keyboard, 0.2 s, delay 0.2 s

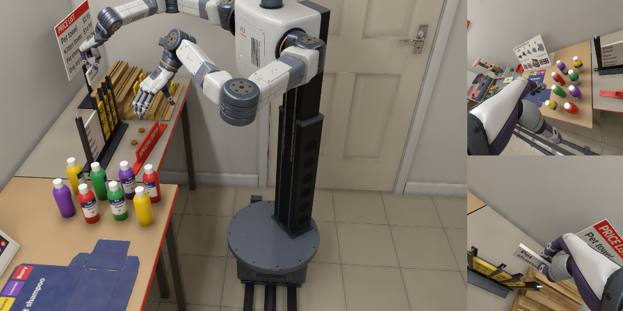R -586 762 1599, -1 100 6, -100 -2 10, 2, tips 15 37 124, 23 55 125, 7 54 125, -10 40 60, -20 38 55. L -266 707 1180, 0 100 0, 86 0 52, 96, tips 15 12 123, 21 -106 124, 4 -106 125, -13 -107 122, -28 -104 102. Base. Camera 1855, -1 61 79, 100 2 0

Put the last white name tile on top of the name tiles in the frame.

R> d2 r5 s46 i1 x2
